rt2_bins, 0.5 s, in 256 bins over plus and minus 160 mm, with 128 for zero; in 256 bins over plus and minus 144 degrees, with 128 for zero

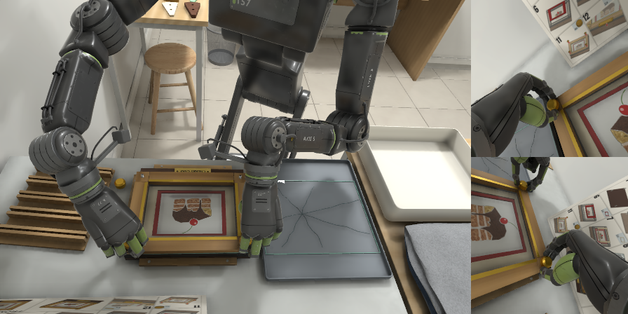R 621 -49 857, 0 1 -100, 28 96 1, 20, tips 16 28 124, 24 64 125, 7 63 125, -10 40 66, -21 39 60. L 518 159 857, 1 0 -100, -90 -43 -1, 18, tips 15 -30 124, 24 -64 126, 6 -63 125, -10 -40 66, -22 -39 59. Base. Camera 828 210 1452, -64 -20 -75, -39 92 9

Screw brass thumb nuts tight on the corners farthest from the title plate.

0 128 128 127 128 128 102 249 129 138 125 127 124 126 127 123 126 128 128 125 129 128 124 128 129 128 128 128 102 250 128 124 127 128 130 127 128 129 128 128 128 125 129 127 125 128 128 128
